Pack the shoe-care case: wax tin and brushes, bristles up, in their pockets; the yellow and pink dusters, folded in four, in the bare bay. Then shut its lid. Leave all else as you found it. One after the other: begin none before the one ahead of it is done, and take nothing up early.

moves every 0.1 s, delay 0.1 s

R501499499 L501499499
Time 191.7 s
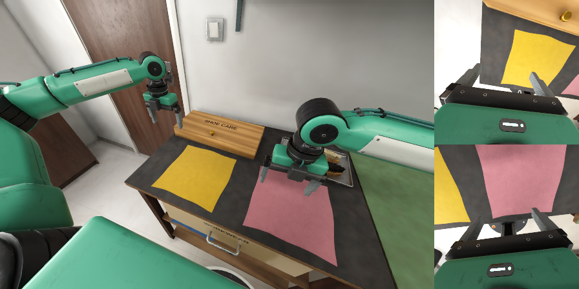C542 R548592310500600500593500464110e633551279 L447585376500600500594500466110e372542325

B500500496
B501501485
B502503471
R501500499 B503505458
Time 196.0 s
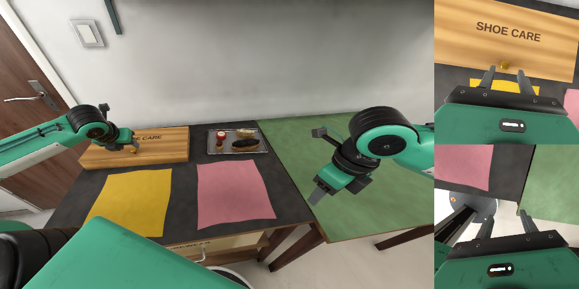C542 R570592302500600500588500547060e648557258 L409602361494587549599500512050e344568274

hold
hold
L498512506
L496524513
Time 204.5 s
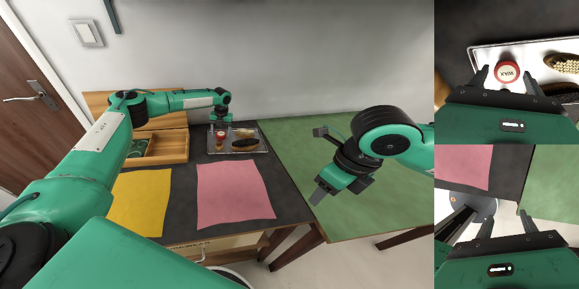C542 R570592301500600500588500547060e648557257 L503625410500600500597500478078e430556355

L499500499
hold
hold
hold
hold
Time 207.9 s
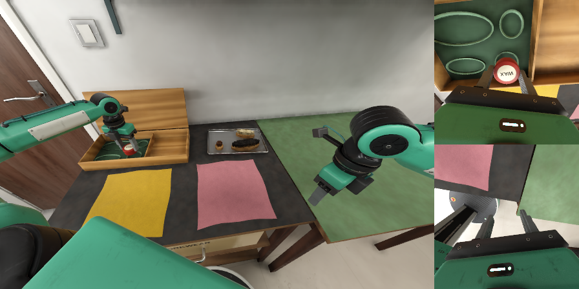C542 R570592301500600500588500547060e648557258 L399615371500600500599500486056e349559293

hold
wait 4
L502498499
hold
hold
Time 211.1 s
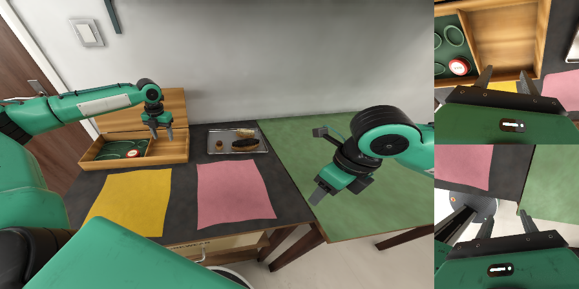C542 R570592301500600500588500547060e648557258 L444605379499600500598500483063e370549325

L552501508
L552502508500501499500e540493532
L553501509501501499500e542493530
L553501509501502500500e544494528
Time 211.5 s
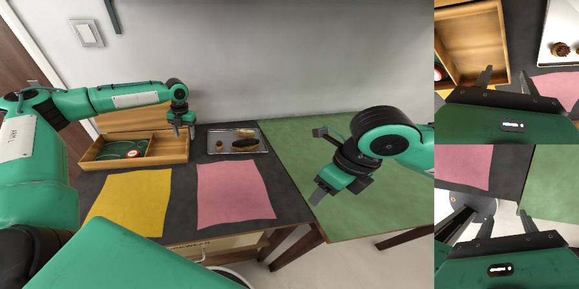C542 R570592301500600500588500547060e648557258 L467607384500600500598500481063e387546338

L552502508
L553502509500501499500
L552503509500502499500
L549506508e546501517
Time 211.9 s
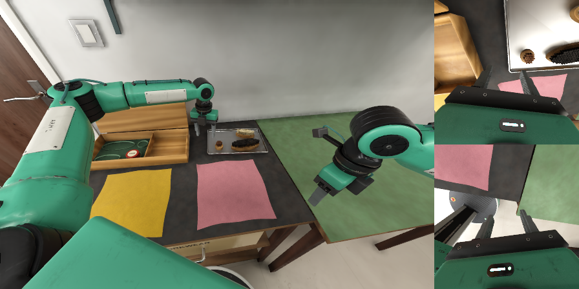C542 R570592301500600500588500547060e648557258 L490608388500600499598500478063e407546349

L535510505501501500500
L520513503
L508510501
L501505500
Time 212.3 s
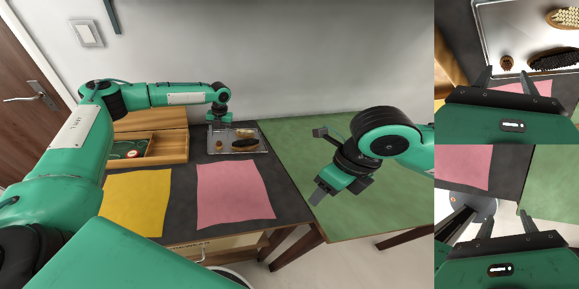C542 R570592301500600500588500547060e648557257 L501613390499600500597500477063e417547352

L499500499
hold
hold
hold
hold
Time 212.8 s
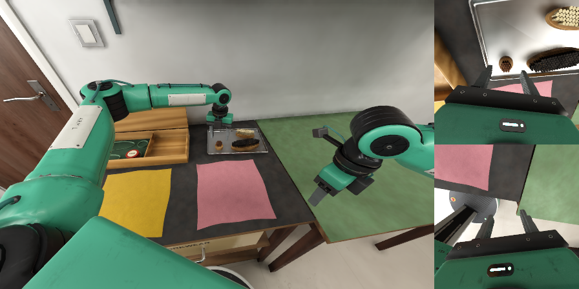C542 R570592301500600500588500547060e648557257 L501613390500600500597500477063e417548352

hold
L498499499
hold
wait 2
L499515498
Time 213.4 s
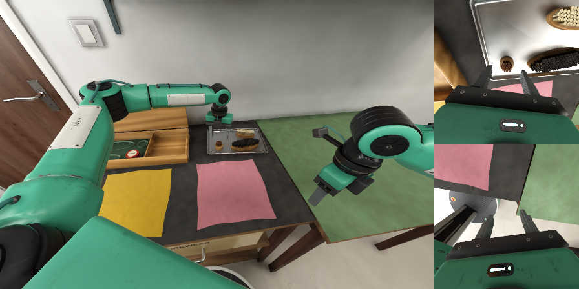C542 R570592301500600500588500547060e648557257 L500613390500600500597500477063e417548352

L499530497
L498530497
L499519498
L499509499
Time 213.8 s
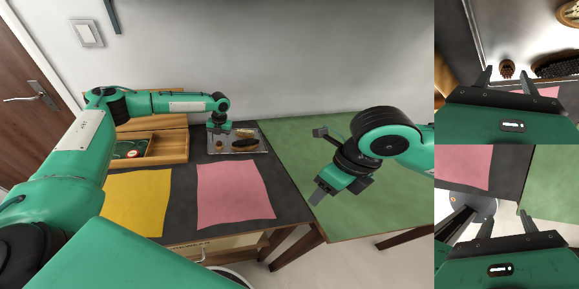C542 R570592301500600500588500547060e648557257 L500624389500600500597500477063e417553352

L499503499e503501501
Le501498500
hold
hold
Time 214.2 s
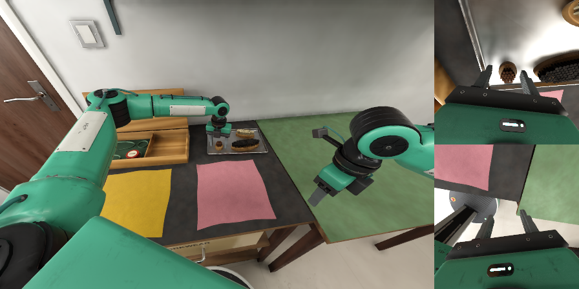C542 R570592301500600500588500547060e648557257 L499626389500600500597500477063e417553353

L500499499500500500468
hold
hold
hold
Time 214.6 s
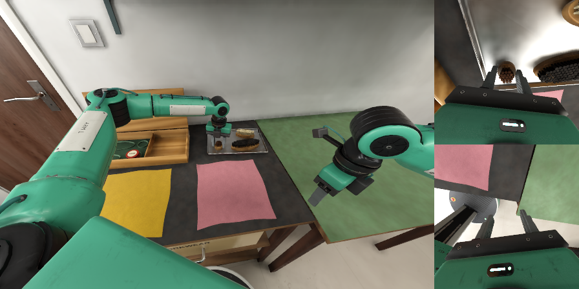C542 R570592301500600500588500547060e648557257 L500626389500600500597500477041e417553353

hold
hold
L499477499
L497456499
L485451500e487478494
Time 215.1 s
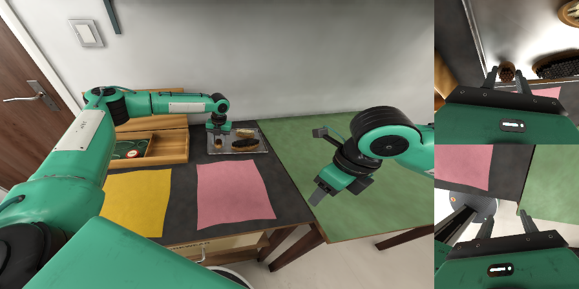C542 R570592301500600500588500547060e648557257 L499617389500600500597500477041e415550352

L472460500500499500500
L459475502500498500500
L450490502500498500500
L447498502499498500500
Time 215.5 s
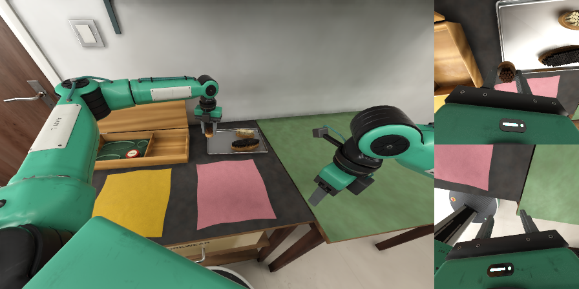C542 R570592301500600500588500547060e648557257 L483605390500600501598500479041e401545346

L447499502499498500500e464502482
L448499502500498501500
L448498502500497501500
L448499502500497500500
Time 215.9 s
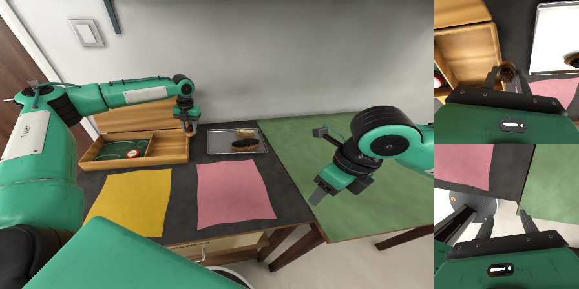C542 R570592301500600500588500547060e648557258 L460605391500600500599500483041e385547337

L447500502500498500500
L447499502500498500500e472505477
L447499502500498501500e475502477
L448499502500498501500
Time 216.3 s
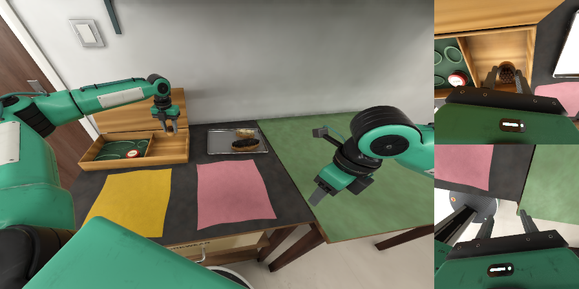C542 R570592301500600500588500547060e648557258 L436605392500600500599500486041e372549326

L449498502500498500500
L447498502500498500500
L449500501501498501500
L451509501501498501500
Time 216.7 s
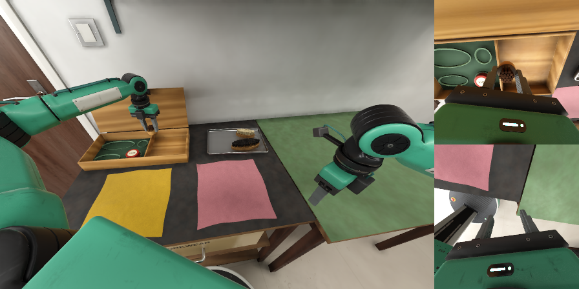C542 R570592301500600500588500547060e648557258 L414605393500600500599500489041e363552316

L457518501500498500500
L472522501
L489520500e499500498
L498512499
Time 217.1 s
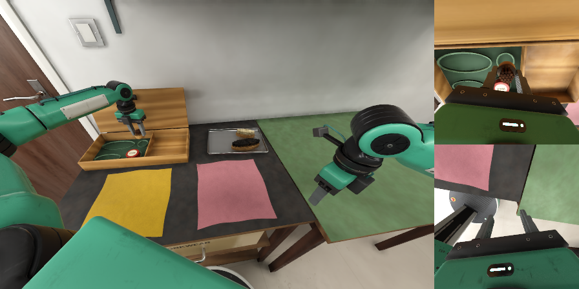C542 R570592301500600500588500547060e649557258 L401615394500600500600499491041e359555312

L501504499
hold
hold
hold
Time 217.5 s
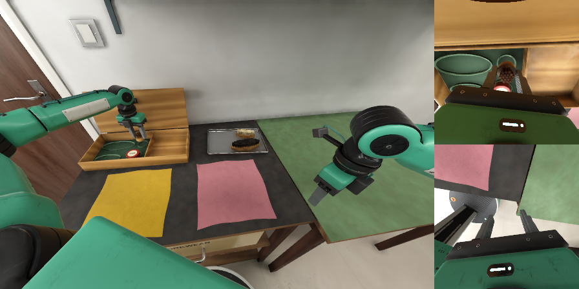C542 R570592301500600500588500547060e648557258 L401616394500600500600500491041e359555312

hold
hold
hold
L502498499
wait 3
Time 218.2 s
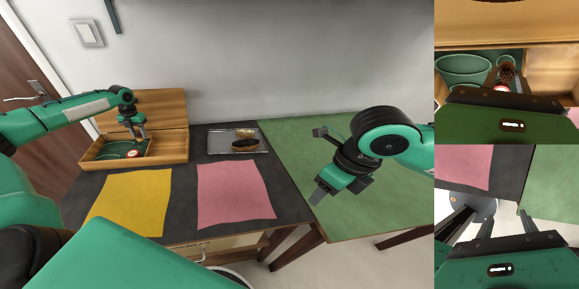C542 R570592301500600500588500547060e648557258 L401616394500600500600500491041e359555312

L500508498
L500517497
L500518497
L501514498
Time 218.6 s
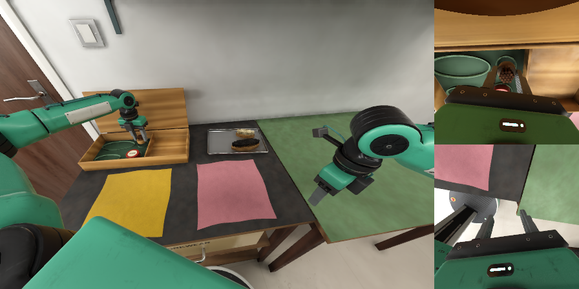C542 R570592301500600500588500547060e648557258 L401622394500600500600500491041e359556312

L501509499
L501504499500500500510
hold
hold
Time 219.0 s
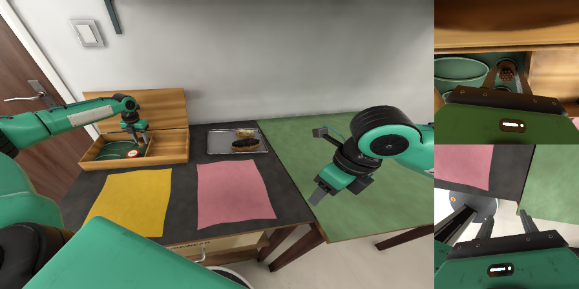C542 R570592301500600500588500547060e648557258 L401625394500600499600500491051e360556312

hold
hold
hold
hold
